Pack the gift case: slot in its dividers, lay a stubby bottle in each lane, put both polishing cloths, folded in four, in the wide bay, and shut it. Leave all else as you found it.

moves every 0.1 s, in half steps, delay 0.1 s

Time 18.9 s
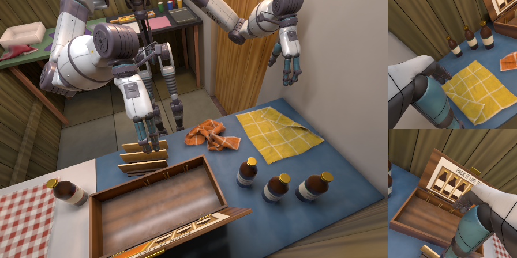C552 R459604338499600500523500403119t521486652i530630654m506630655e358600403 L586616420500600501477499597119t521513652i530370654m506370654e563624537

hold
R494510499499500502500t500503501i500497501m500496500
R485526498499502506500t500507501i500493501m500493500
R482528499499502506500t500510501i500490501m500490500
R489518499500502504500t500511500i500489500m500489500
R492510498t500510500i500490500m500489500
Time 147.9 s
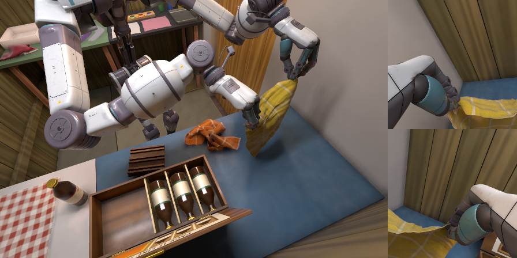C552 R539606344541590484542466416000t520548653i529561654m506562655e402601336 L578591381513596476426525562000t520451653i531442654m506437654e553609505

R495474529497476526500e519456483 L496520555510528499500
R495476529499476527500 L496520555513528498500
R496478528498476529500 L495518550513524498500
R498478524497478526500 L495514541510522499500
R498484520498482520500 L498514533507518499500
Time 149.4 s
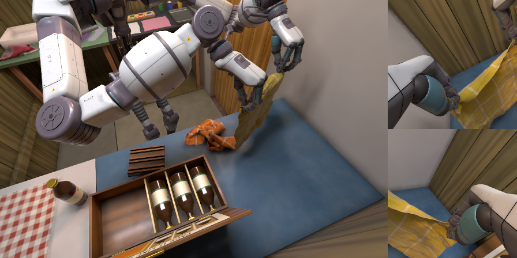C552 R537598355513599488573483434000t520548653i529561654m506562655e411585331 L576598400509598485450518585000t520451653i531442654m506437654e555603531

hold
hold
hold
hold
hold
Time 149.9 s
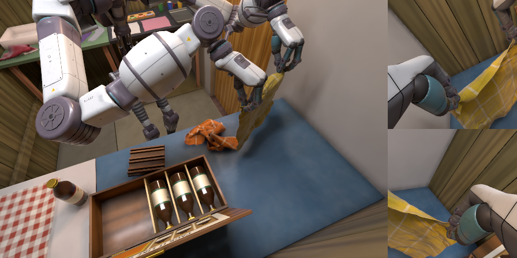C552 R537598355513599489573483434000t520548653i529561654m506562655e411585331 L576598400509598485450518585000t520451653i531442654m506437654e555603531

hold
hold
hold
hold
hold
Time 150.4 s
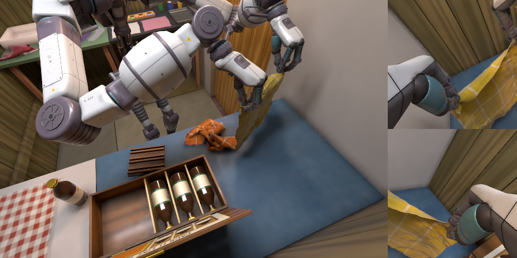C552 R537598355513599489573483434000t520548653i529561654m506562655e411585331 L576598400509598485450518585000t520451653i531442654m506437654e555603531

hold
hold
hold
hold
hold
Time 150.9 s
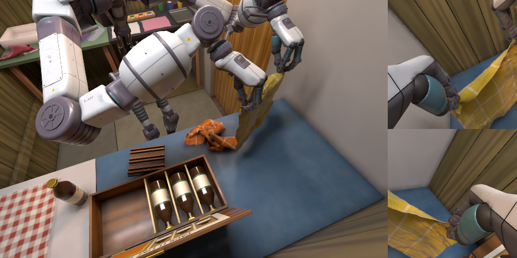C552 R537598355513599489573483434000t520548653i529561654m506562655e411585331 L576598400509598485450518585000t520451653i531442654m506437654e555603531

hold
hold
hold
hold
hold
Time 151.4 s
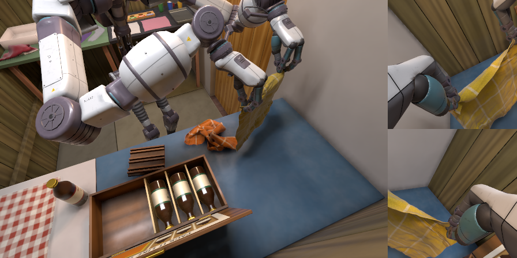C552 R537598355513599489573483434000t520548653i529561654m506562655e411585331 L576598400509598485450518585000t520451653i531442654m506437654e555603531

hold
R503518495 L504518497
R509538491 L510538494
R519558483e494520506 L520558484503500499500
R529562473e499518506 L529560473502500497500
R537560463e504518509 L537560463503500495500
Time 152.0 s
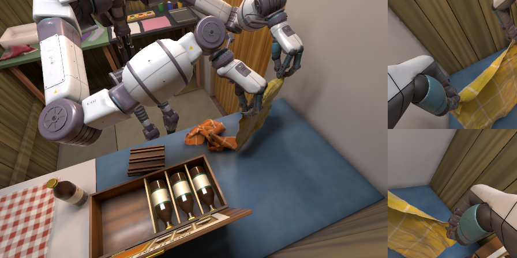C552 R539605353512599489574483434000t520548653i529561654m506562655e410588332 L579605398509599486450517585000t520451653i531442654m506437654e554606531

R540556461e510518510 L542556462503498495500
R543548460502500501500e516512512 L543548460505498496500
R542552462503500502500e521512512 L542552462507500495500
R542554462503498502500e523510513 L542552462507500495500
R540556461503498504500 L541554463509498496500
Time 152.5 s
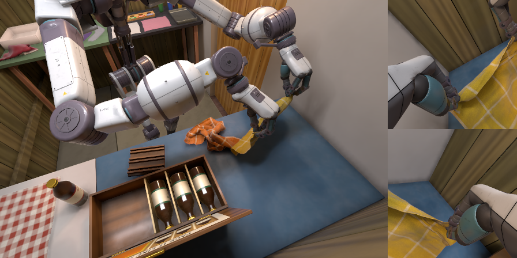C552 R549620343511599490574485434000t520548653i529561654m506562655e414591334 L589620388513599490450515585000t520451653i531442654m506437654e552610522

R540554461504500505500 L539552462509498496500
R539554462504500505500 L541552463509498496500
R541554463505500503500 L541554463510500494500
R543550460505500503500 L543550460510500494500
R544544458503500504500e543496517 L546544459510498494500
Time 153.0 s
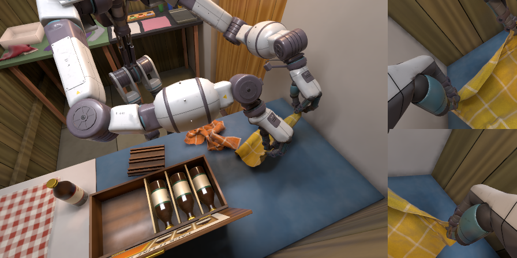C552 R560635334506600495575492434000t520549653i529561654m506562655e422594339 L600635379515599499450508586000t520451653i531442654m506437654e552611509

R547536457503500504500e548488517 L547536457510498494500
R549526454503500502500 L548526456508500493500
R550520452503500502500 L550518455508500493500
R550514452502500501500 L550514455508500493500
R549510454502500501500 L548512456508500493500
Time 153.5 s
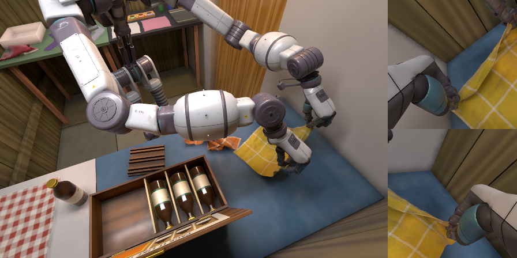C552 R573644322502600499575498434000t520549653i529561654m506562655e436592345 L612644367519598508450502586000t520451653i531442654m506437654e552608491

R543508460501500503500 L542508462507500492500
R533504470 L534504473506500494500
R516502484 L519500486
R504498493
hold
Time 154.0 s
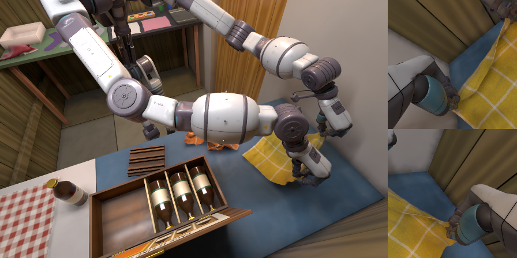C552 R582647314500600501575501434000t520549653i529561654m506562655e448587352 L622647359522596514450499586000t520451653i531442654m506437654e551603477

hold
hold
R488502514501502498500 L494504515501504498500
R472504530503506499500e463516479 L482508531501510498500
R453508552503510499500e446528474 L465512549499516497500
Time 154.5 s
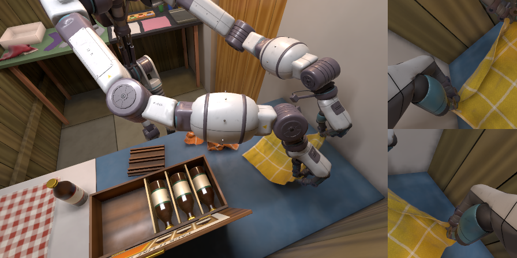C552 R581646315501600500575500434000t520549653i529561654m506562655e447588351 L621647360524596514451500587000t520451653i531442654m506437654e551603479

R442508566504512497500e436536475 L458516559498518499500
R437516572504512497500e435540482 L458524563499514502500
R440524567503510499500e445538488 L460530560500510504500
R448532560502508501500e455536495 L463534553500506504500
R453538556e462534499 L467538550499502506500
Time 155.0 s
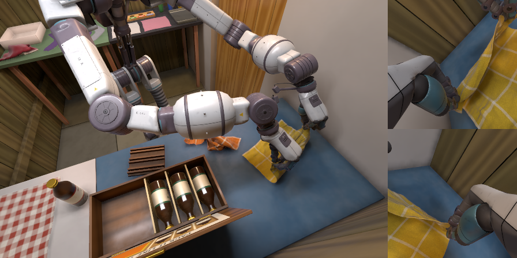C552 R568650332504600502568499427000t520548653i529561654m506562655e431597346 L611652373525596510462501593000t520451653i531442654m506437654e551610499

R457538552501502503500e466530499 L469534547498500508500
R457538547 L471534543e494510552
R463542541 L474538538499500506500
R472538533 L481534530
R477540524501502503500 L486536524500500504500
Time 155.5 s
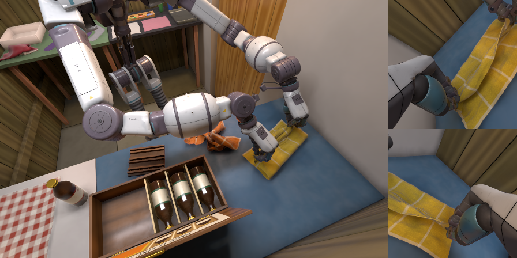C552 R557660345503600502566499425000t520548653i529561654m506562655e422606346 L602662384521598508463501593000t520451653i531442654m506437654e549615513

R480538519 L490534517
R486532513 L493528512
R488530509 L494524510499500502500
R494518503 L498514508
hold
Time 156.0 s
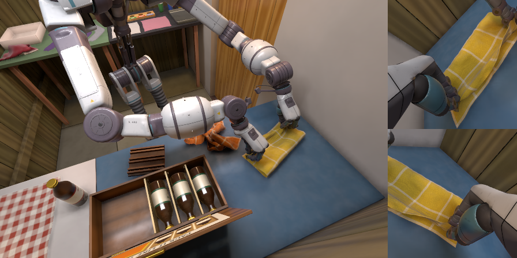C552 R552670350502600502566500425000t520548653i529561654m506562655e419611348 L599670389518598507463500593000t520451653i531442653m506437655e547618518

R498502499
L502502501
hold
hold
Rt505530487 L503498502t505471488i497516492
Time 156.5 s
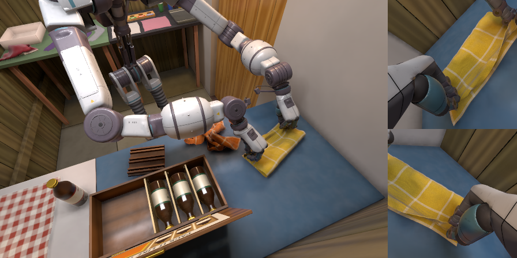C552 R552670350502600502566500425000t520548653i529561654m506562655e419612349 L598671389518598507463500593000t520451653i531442654m506437654e546618518

R499500497t503518493i500491496m500499497 L503496502t504483493i498506497m500501497
R499498497t502495499i501512501m500516500 Lt502508500i500487502m499487500
Rt501478500i500528501m500524501 L502496501t502517500i499470501m500481500
R498498499t501473500i500528499m500520500 Lt502523501i501470500m500475500
R500496500t500478501i500522500m500516500 L500496500t500520500i499479499m500484500
R500494500t500492500i500508499m500510499 L500496500t500511500i499491500m500491500
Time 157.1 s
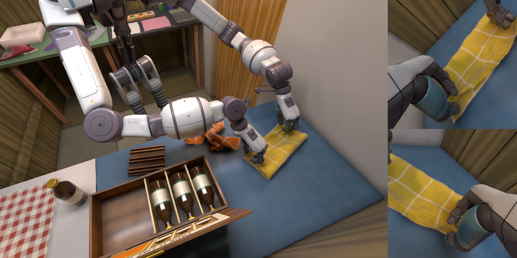C552 R552670350502600502566500425030t521533653i530584655m506582655e419611349 L599670389518598507463500593025t522464653i531418655m506418654e546618518

R500490500i500501500m500506500 L500492500t500505500
R500476500m500502500 L500478500
R502460501500496500500t500501500e503480486 L498460503
R510448503500484500500m500499500e505468480 L492440514
R515448506499474502500e506466478 L483430530
